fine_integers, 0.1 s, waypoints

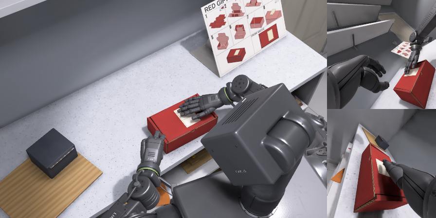R 573 -170 895, 7 22 -97, 28 93 23, 25, tips 46 87 62, 22 121 81, 3 129 85, -15 122 82, -33 103 71. L 435 45 1039, 62 -34 -71, -62 34 -71, 20, tips 13 -23 104, 20 -56 105, 5 -55 106, -8 -34 55, -18 -32 50. Base. Camera -155 261 2021, 57 -22 -79, -35 -94 1
57339,-16967,89495,4498,30549,3483,2518,4608,8707,6221,2193,12060,8138,343,12911,8514,-1506,12192,8155,-3345,10305,7143,43476,4525,103910,-13167,22271,-9245,1982,1261,-2294,10439,2013,-5557,10537,522,-5515,10563,-847,-3383,5531,-1836,-3228,4989,0,0,0

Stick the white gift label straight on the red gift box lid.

54331,-17622,89709,4480,30559,3463,2413,4680,8708,6245,2197,12010,8110,341,12879,8599,-1487,12111,8238,-3298,10288,7176,43446,4494,103919,-13125,22218,-9272,1950,1239,-2280,10465,2012,-5561,10535,518,-5485,10471,-849,-3386,5543,-1817,-3228,4993,9,0,0
